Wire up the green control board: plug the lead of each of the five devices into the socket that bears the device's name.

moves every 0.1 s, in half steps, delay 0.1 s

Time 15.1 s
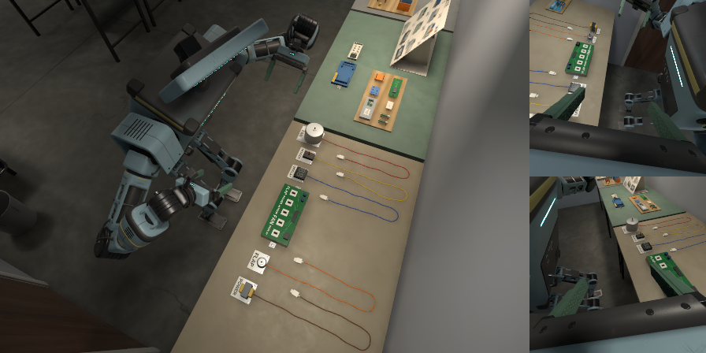C560 R453702370548555568586488450110e370722321 L510685457459565436413494549110e525705545

hold
R500494500 L500494500
R500480500e507488502 L498478501e502488490
R498462501499500498500e508476503 L498460501499500498500e499474487
R500450500e508462501 L500450500e498460489
R500446500e509454498 L498446501e499456487
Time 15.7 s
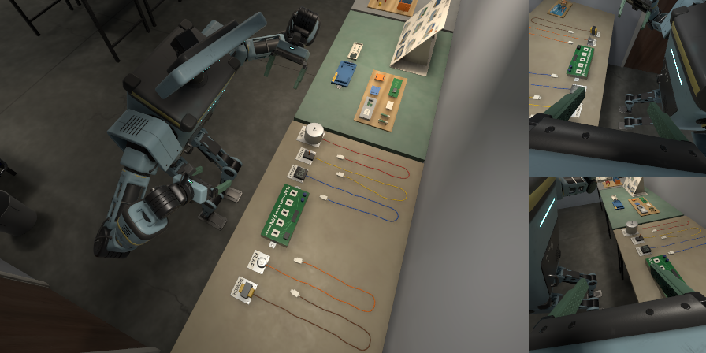C560 R453696370548555568585487450110e371719321 L509679457460565435413495549110e525702543

R500448500e506456500 L497448500e498456489
R500454500e503460503 L500456500e493458495
R500466500e499466508 L502468499e490464501
R500482500501500502500e496480511 L503484497e487476503
R502498499 L503498497501500502500e493492501
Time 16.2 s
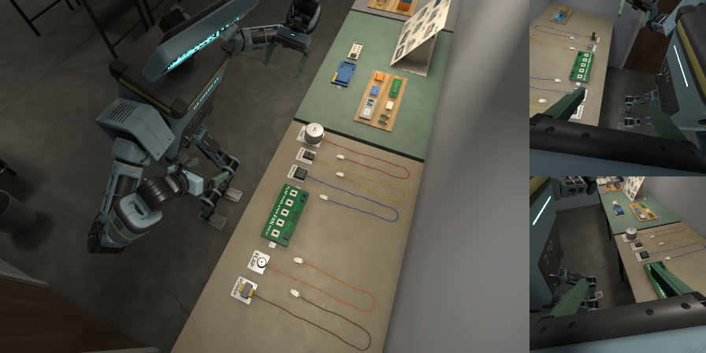C560 R453684370548555568586487450110e372707321 L509667457460565436413495549110e524690541

hold
hold
hold
hold
B502499500
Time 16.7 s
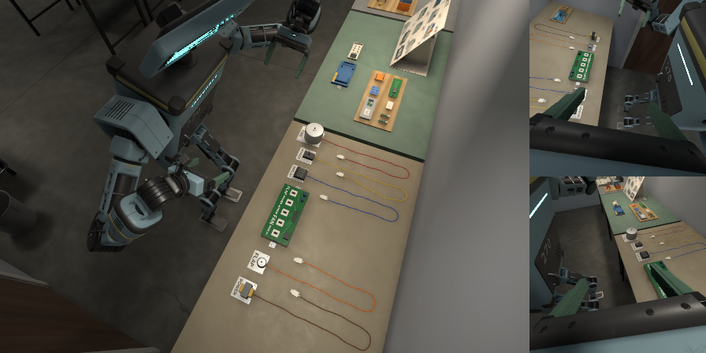C560 R453684370548555568586488450110e372707323 L510667456459565436413494549110e523689541

L500500500 B509495500
R502500499 B520488500
B531481501
B540476501
B546472501
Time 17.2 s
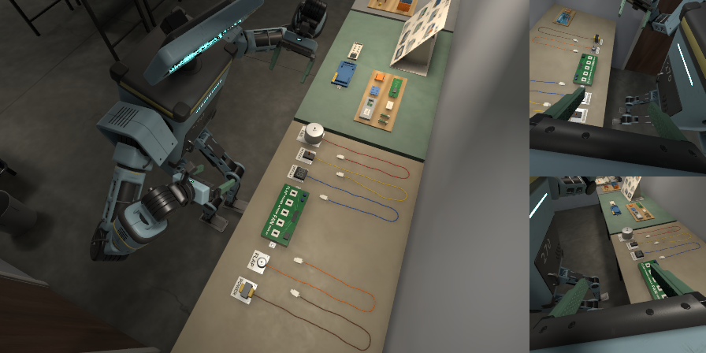C560 R461684358548555568586488450110e380707310 L517667445459565436413494549110e531689530

B551469501
B554468501
B554468501
B552469501
B546472501
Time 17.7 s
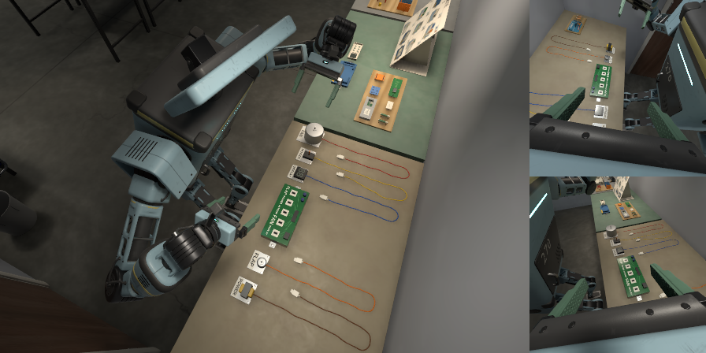C560 R479684333548555568586488450110e396707288 L535667419459565436413494549110e545689507

B540476501
B532481501
B521487500
B510494500
hold
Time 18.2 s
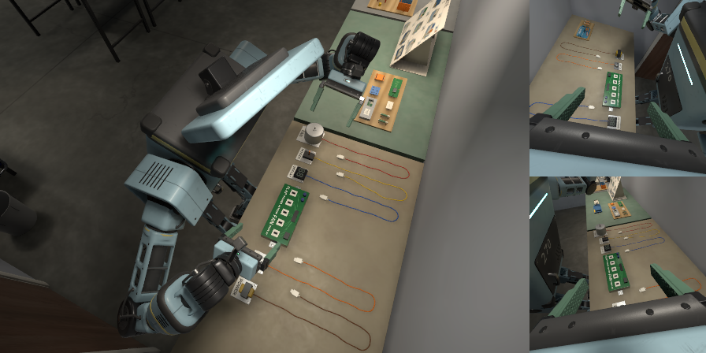C560 R491684315547555569586488450110e409707268 L546667402459565436413494549110e558689488

hold
hold
hold
hold
hold
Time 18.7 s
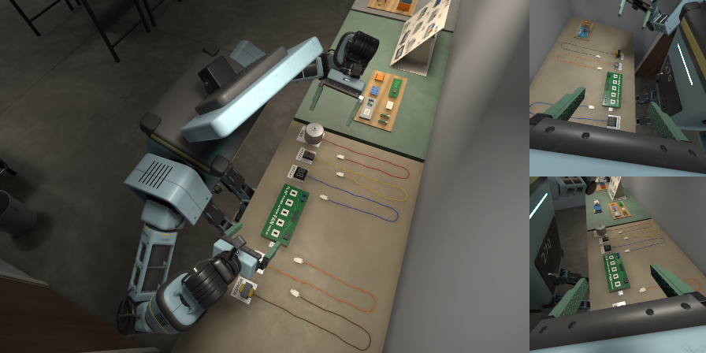C560 R490684316547555569586488450110e409707268 L546667403460565436413494549110e558689488

hold
E503502
E520514
E544531
E561544
